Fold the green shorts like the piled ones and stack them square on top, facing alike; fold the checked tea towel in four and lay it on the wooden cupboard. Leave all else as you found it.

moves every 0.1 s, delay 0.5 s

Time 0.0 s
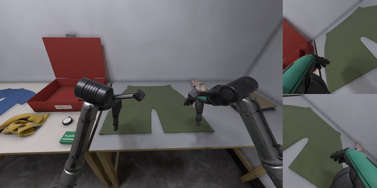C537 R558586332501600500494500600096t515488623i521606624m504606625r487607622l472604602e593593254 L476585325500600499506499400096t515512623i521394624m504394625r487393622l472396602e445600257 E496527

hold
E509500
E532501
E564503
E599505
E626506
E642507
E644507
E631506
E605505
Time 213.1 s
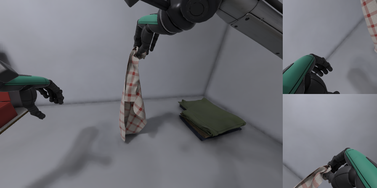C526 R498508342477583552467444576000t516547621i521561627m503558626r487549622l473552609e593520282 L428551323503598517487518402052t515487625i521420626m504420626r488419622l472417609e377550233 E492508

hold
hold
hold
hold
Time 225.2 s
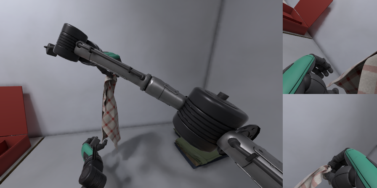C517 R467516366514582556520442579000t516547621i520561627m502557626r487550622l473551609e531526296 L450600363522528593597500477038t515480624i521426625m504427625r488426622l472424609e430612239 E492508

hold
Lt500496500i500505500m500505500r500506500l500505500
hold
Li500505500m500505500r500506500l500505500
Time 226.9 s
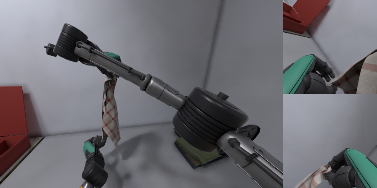C517 R467516366514582556520443579000t516547621i520561627m502557626r487550622l473551609e531525296 L450600365522528593597500477007t515468624i521445626m504445626r488448622l472443609e429611242 E492508

Lt500495500
Lt500494500
Lt500492500
Lt501489497i499506498m500503499
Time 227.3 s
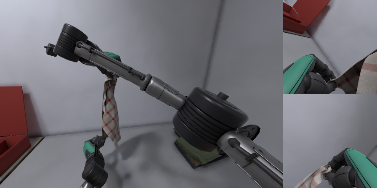C517 R467516366514582556520443579000t516547621i520561627m502557626r487550622l473551609e531525296 L450600365522528593597500477000t515464624i521450625m504452625r488452622l472449610e429611242 E492508

Lt503472488i498515493m501508496
Lt506458476i496524488m502512492
Lt507454472i498526486m502513492
hold
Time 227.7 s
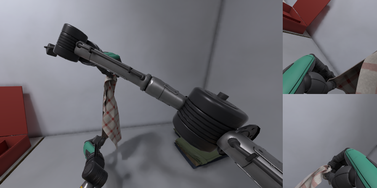C517 R467516366514582556520443579000t516547621i520561627m502557626r487550622l473551609e531526296 L450600365522528593597500477000t515463626i522450626m504452626r488453622l472451609e429611242 E492508

hold
hold
Lt506457473
hold
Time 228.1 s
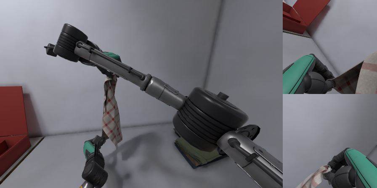C517 R467516366514582556520443579000t516547621i520561627m502557626r487550622l473551609e531526296 L450600365522528593597500477000t515460625i521450625m503455625r488453622l472451609e429611242 E492508

hold
hold
hold
hold
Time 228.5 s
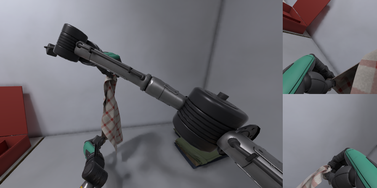C517 R467516366514582556520443579000t516547621i520561627m502557626r487550622l473551609e531526296 L450600365522528593597500477000t515460625i521450625m504455625r488453622l472451609e429611242 E492508

hold
hold
hold
hold
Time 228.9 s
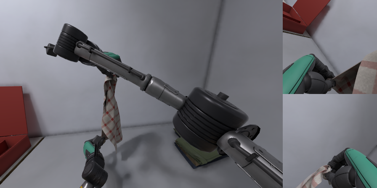C517 R467516366514582556520443579000t516547621i520561627m502557626r487550622l473551609e531526296 L450600365522528593597500477000t515459625i521450625m504455625r488453622l472451609e429611242 E492508

hold
R504500500 L496498498499501503500
R508502501500499500500e511500504 L492496497498503506500
R512504501499498500500e519497505 L487493495497504508500
R515505501499497500500e525500506 L485491494496506510500
R517506500499496500500 L482489493495507512500
R518509500498496500500 L481489493494507514500
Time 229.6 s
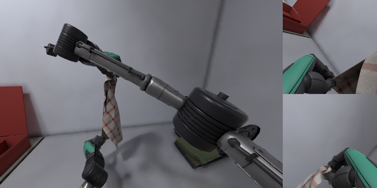C517 R467516366514582556520442579000t516547621i520561627m502557626r487550622l473551609e531526297 L450600365522528593597500477000t515459625i521450625m504455625r488453622l472451609e429611241 E492508

R518510500498496500500 L482487493494508514500
R519510500498496500500 L483486492494508514500
R518511499499495501500 L484485492494508514500e467482496
R517511498499495501500 L485484492494508514500
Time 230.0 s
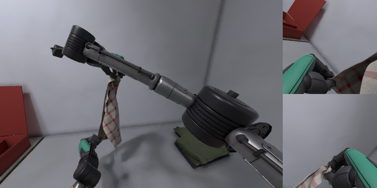C517 R473518366512582556517443580000t516547621i520561627m502557626r487550622l473551609e540526299 L445598362524536590595511470000t516459625i521450626m504455624r488453622l472451609e420609239 E492508

R517512497499496500500 L486484492494508514500
R516512497498496500500 L487484492494507514500
R515513497498496500500 L489483492494507515500
R515513497499496500500 L491483493494508515500
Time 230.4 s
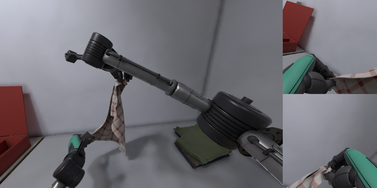C517 R480522366509583555512444582000t516547621i520561627m502557626r487550622l473551609e551531301 L437593359525548584587526459000t516459624i521450626m504455624r488453622l472451609e407603238 E492508

R514515497499496500500 L492482493494508514500
R514515496498496500500e522509498 L493482493494508514500e478475499
R513516495498496500500e522508497 L493481492494508514500e480474499
R513516494499496500500 L494480492494508514500e482475499
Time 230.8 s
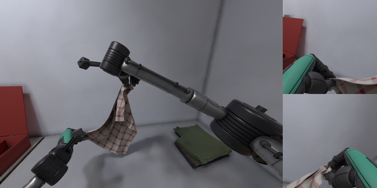C517 R487527365505584554507446584000t516547621i520561627m502557626r487550622l473551609e560536302 L431587356523560577576538448000t516459624i521450626m504455624r488453622l472451609e396595237 E492508

R512518493499496500500 L494478492494508514500e485476500
R512519493498495500500e519518495 L495478492494508514500e486476501
R512521493498496500500 L496477491494507514500
R512521492499496500500 L496477491494507514500
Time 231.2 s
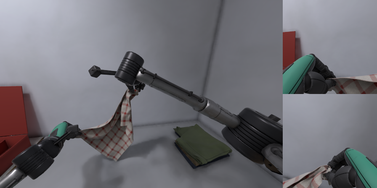C517 R492533363502585553502447585000t516547621i520561627m502557626r487550622l473551609e569540301 L428580353518570569560548436000t516458624i521449626m504456624r488453622l472451609e388585237 E492508

R512521491499496500500 L497475491494508514500
R511522491498496500500 L499475491494508514500
R509521491498496500500 L500477491495507513500
R508520492499496500500 L500479492495507511500
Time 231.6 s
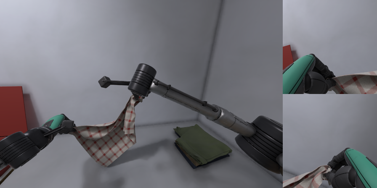C517 R497540361498585552497448585000t516547621i520561627m502557626r487550622l473551609e577546299 L425572349510578561543552426000t516458624i521449626m504456624r488453622l472451609e382576237 E492508

R507516493499497500500 L500482494496505509500
R505512495499498500500 L501486496497504507500
R502506497 L501492497
hold
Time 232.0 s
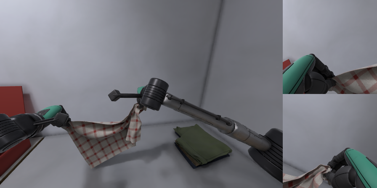C517 R502549357496586550492449586000t516547621i520561627m502557626r487550622l473551609e585552296 L424562346500584554524552418000t516458624i521449626m504456624r488453622l472451609e380568239 E492508

R500500499 L499499500500500501500
L500500500
L500500500500500500500
hold
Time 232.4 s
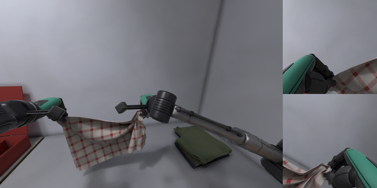C517 R504556355494587550489450586000t516547621i520561627m502557626r487550622l473551609e589555293 L424556343493586550512550414000t516458624i521449626m504456624r488453622l472451609e379565241 E492508

E502504
E509523
E519551
E528576
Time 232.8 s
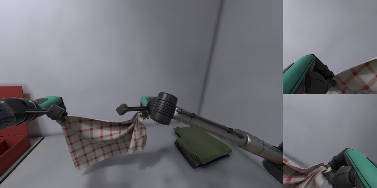C517 R504556354494587549489450586000t516547621i520561627m502557626r487550622l473551609e590555293 L424556343493586550511550414000t516458624i521449626m504456624r488453622l472451609e380565241 E492508

E530583
E524566
hold
hold
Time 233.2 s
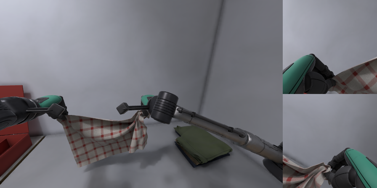C520 R506555354494587549490450586000t516547621i520561627m502557626r487550622l473551609e591554292 L425555345494586550510550414000t516458624i521449626m504456624r488453622l472451609e380564243 E493510

hold
hold
hold
hold
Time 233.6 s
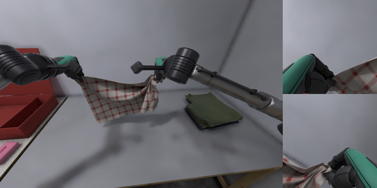C537 R521548354500587550500450587000t516547621i520561627m502557626r487550622l473551609e597547283 L439548354500586550500550414000t516458624i521449626m504456624r488453622l472451609e382557258 E499528

hold
hold
hold
hold
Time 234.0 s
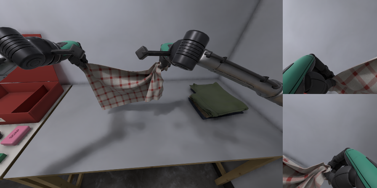C540 R522547354501587550501450587000t516547621i520561627m502557626r487550622l473551609e598546282 L441547355500586550499550414000t516458624i521449626m504456624r488453622l472451609e383556260 E500530

hold
R499503500501501503500 L501494500
R498506500501502506500 L501487501501500500500
R496510501501504509500 L502480501i496528485
R495512501502505511500 L503476502501499500500
R493514501502506513500 L504472503501498500500
R493515500502506514500e498513498 L505470503502499500500
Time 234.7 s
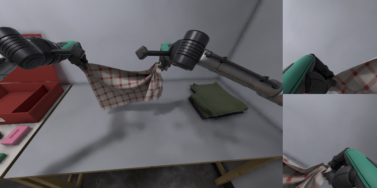C540 R522547354501587550502450587000t516547621i520561627m502557626r487550622l473551609e598547281 L441547355500586550499550414000t516458624i521449626m504456624r488453622l472451609e383556260 E500530

R492515501502506515500e497513498 L506470503502499500500
R491514501502506515500e496514499 L506470503502499500500
R491513501502506515500 L507471503502499501500
R491513501502507515500 L508473503502499501500
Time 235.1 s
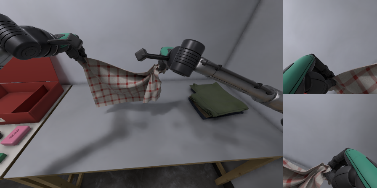C540 R520552355492585552513449585000t516547621i520561627m502557626r487550622l473551609e597552281 L442539356500586551500551414000t516458624i522449626m504456624r488453622l472451609e386555266 E500530

R490511502502507515500 L509474504502499500500e512485516
R490509501502507515500 L509474503502499500500
R489507501502506515500 L509475503502499500500
R489506502502506515500 L510476504502498500500
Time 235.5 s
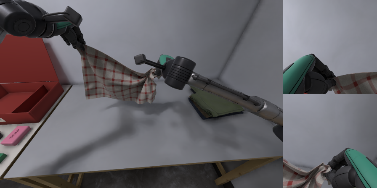C540 R516558356477580556534452581000t516547621i520561627m502557626r487550622l473551609e596557280 L445525358499584554502554416000t516458624i522449626m504456624r488453622l472451609e391551273 E500530

R488506502502507515500 L512477505
R488506502502507515500e487512501 L513478504502499500500
R488506502502507515500e487511500 L514479504502499500500
R487505502502506515500e485512500 L515479505502499500500
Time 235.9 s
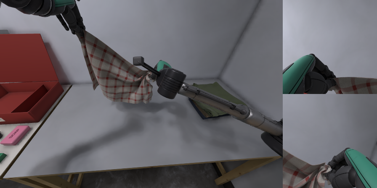C540 R512561356468573560549458576000t516547621i520561627m502557627r487550622l473551609e591564280 L448516359498583555503555417000t516458624i522449626m504456624r488453622l472451609e396545279 E500530

R486505502502506515500e483513500 L517480505502499500500
R487505503502507515500e482513501 L518481505502499500500
R486504503502507515500e481512501 L519481505502498500500
R485503503502507515500e480512501 L520482506502498500500
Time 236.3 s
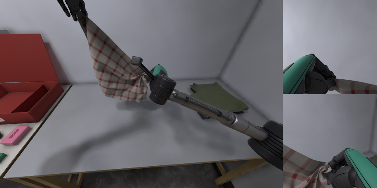C540 R506564358458562567566470569000t516547621i521561627m502557626r487550622l473551609e586569281 L453506361497582557505557418000t516458624i522449626m504456624r488453622l472451609e402539285 E500530

R486502503502506514500e481510500 L520483505502499500500
R487502502502505513500e483509500 L518487505502500500500
R489501502501504510500 L514489504502499500500
R492501501501503508500 L511492503
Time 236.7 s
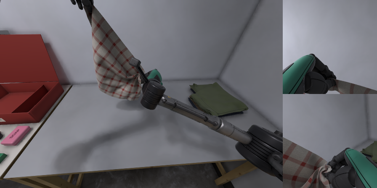C540 R501565359453551572576482563000t516547621i521561627m502557627r487550622l473551609e579575281 L460499364496581559506559419000t516458624i522449626m504456624r488453622l472451609e410533290 E500530

R496499501 L506495501
hold
hold
hold
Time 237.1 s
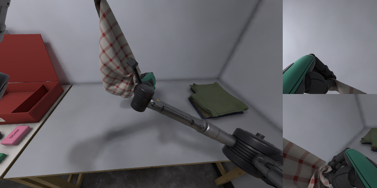C540 R495566361450539577583497555000t516547621i521561627m502557627r487550622l473551609e571578281 L468492366494579561507561421000t516458624i522449626m504456624r488453622l472451609e417528292 E500530

hold
Rt505531480i499471487l500501501
Rt502515492i500484494m502497497r499510502l497510502
Rt500484502i500508499m502513499r499522502l498523502
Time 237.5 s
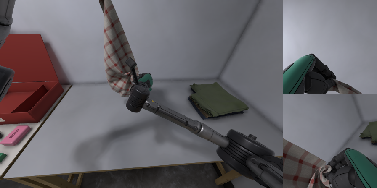C540 R494566361450537578584500554000t516547621i521561627m502557627r487550622l473551609e570579281 L469491366494579561508561421000t516458624i522449626m504456624r488453622l472451609e418527293 E500530

Rt499464503i500522499m501526499r499531500l501531500
Rt499461503i499524499m501524499r501521499
Rt499475501i500517499l502513498
Rt500492500i500506500m500504500r501506499
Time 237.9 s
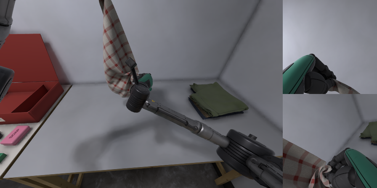C540 R494566361450537578584500554000t516547621i521561627m502557627r487550622l472552609e570579281 L469491366494579561508561421000t516458624i522449626m504456624r488453622l472451609e418527293 E500530

Ri500501500
hold
hold
hold
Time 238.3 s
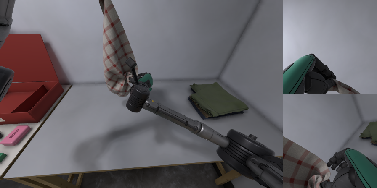C540 R494566361450537578584499554055t515512625i521582626m504582625r487580623l472583610e570579281 L469491366494579561508561421000t516458624i522449626m504456624r488453622l472451609e418527293 E500530

hold
hold
hold
R504501495
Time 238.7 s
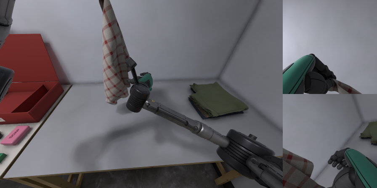C540 R494566361450537578584499554060t515509625i521584625m504584626r487585622l472586609e570579281 L469491366494579561508561421000t516458624i522449626m504456624r488453622l472451609e418527293 E500530

R509502489
R513504484499501500500
R515506482 L501499499
R515510481
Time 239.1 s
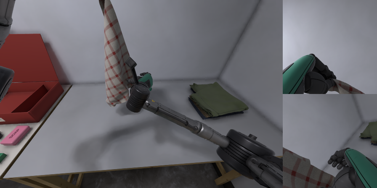C540 R494566361450537578584500554060t515509625i521584625m504584626r487585622l472586609e570579281 L469491366494579561508561421000t516458624i522449626m504456624r488453622l472451609e418527293 E500530

R514514481e519505487
R511517483e517505487
R509520486e514505487
R506523488e511507487
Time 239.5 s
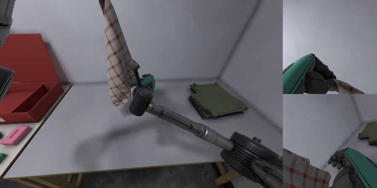C540 R498567357450537578584500554060t515509625i521584625m504584626r487585622l472586609e575581278 L469491366494579561508561421000t516458624i522449626m504456624r488453622l472451609e418527293 E500530

R505523491e509507489
R503521494e506506491
R501517496
R500509498
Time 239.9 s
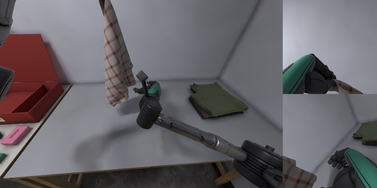C540 R503573349450538578584500553060t515509625i521584625m504584626r487585622l472586609e581584272 L469491367494579561508561421000t516458624i522449626m504456624r488453622l472451609e418527293 E500530

hold
hold
hold
hold
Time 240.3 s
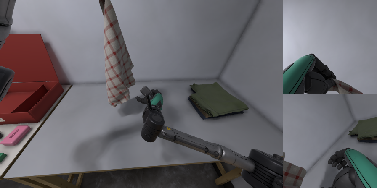C540 R505582346451537579585500553060t515509625i521584625m504584626r487585622l472586609e584586268 L469491366494579561508561421000t516458624i522449626m504456624r488453622l472451609e418527293 E500530

hold
hold
hold
hold
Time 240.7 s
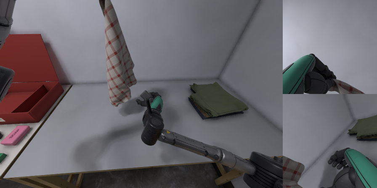C540 R505584346451537578585500553060t515509625i521584625m504584626r487585622l472586609e584586268 L469491366494579561508561421000t516458624i522449626m504456624r488453622l472451609e418527293 E500530

hold
hold
hold
hold
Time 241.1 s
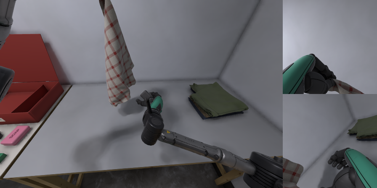C540 R505584346451537578585500553060t515509625i521584625m504584626r487585622l472586609e584586268 L469491366494579561508561421000t516458624i522449626m504456624r488453622l472451609e418527293 E500530

hold
hold
hold
hold
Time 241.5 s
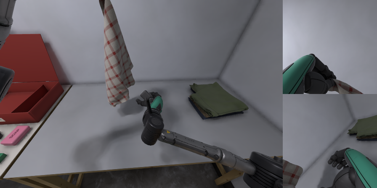C540 R505584346451537578585500553060t515509625i521584625m504584626r487585622l472586609e584586268 L469491366494579561508561421000t516458624i522449626m504456624r488453622l472451609e418527293 E500530

hold
hold
hold
hold
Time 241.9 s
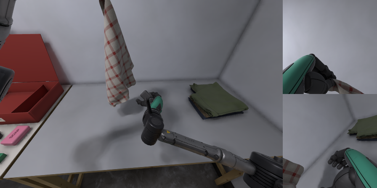C540 R505584346451537578585500553060t515509625i521584625m504584626r487585622l472586609e584586268 L469491366494579561508561421000t516458624i522449626m504456624r488453622l472451609e418527293 E500530

hold
hold
hold
hold
